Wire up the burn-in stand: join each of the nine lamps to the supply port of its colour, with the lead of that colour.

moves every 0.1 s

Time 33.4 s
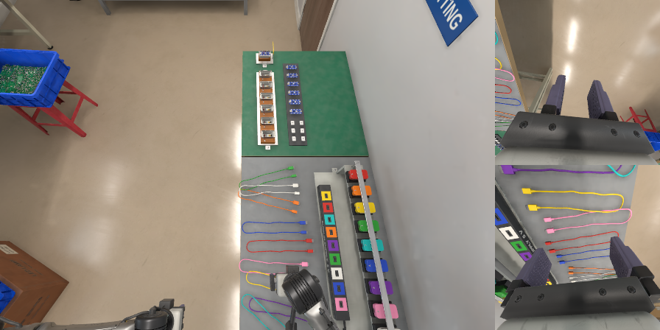C568 R531692226500600500400500500094e575645157 L441699203500600500400500500037e365623203 E500569

hold
hold
hold
hold
B500500499
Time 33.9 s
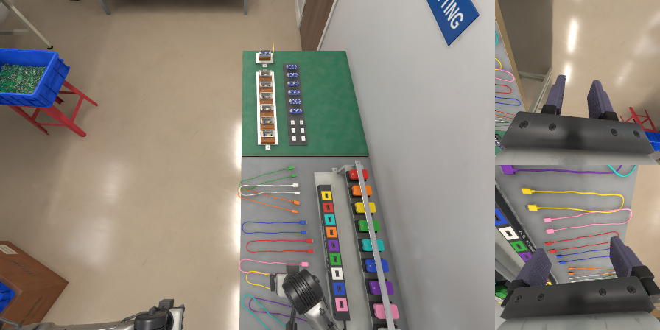C568 R531692226500600500400500500094e575645157 L441699203500600500400500500037e365623203 E500569

B500500494
B500500487
B500500480
B500500473
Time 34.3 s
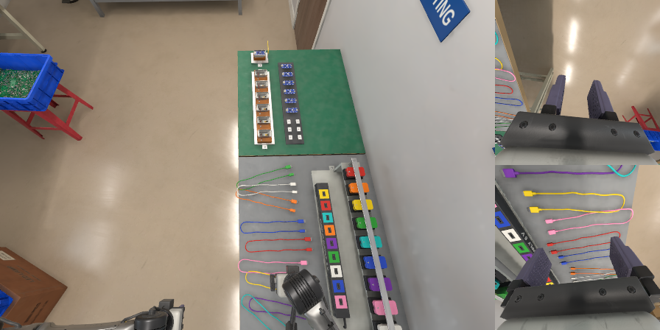C568 R531692226500600500400500500094e575645157 L441699203500600500400500500037e365623203 E500569

B500500465
B500500458
B500500452
B500500446
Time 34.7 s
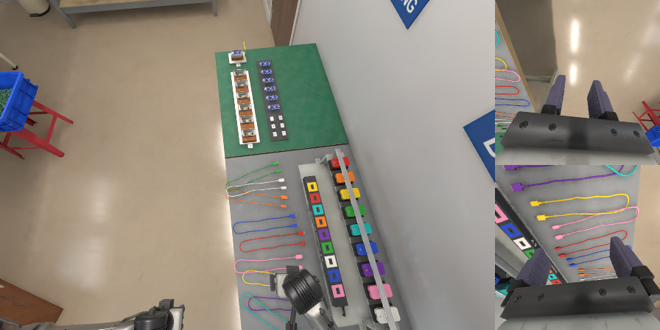C568 R531692226500600500400500500094e575645157 L441699203500600500400500500037e365623203 E500569

B500500440
B500500434
B500500429
B500500425
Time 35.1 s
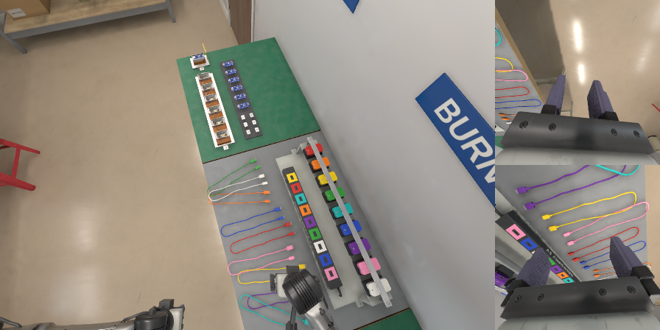C568 R531692226500600500400500500094e575645157 L441699203500600500400500500037e365623203 E500569

B500500421
B500500418
B500500416
B500500413
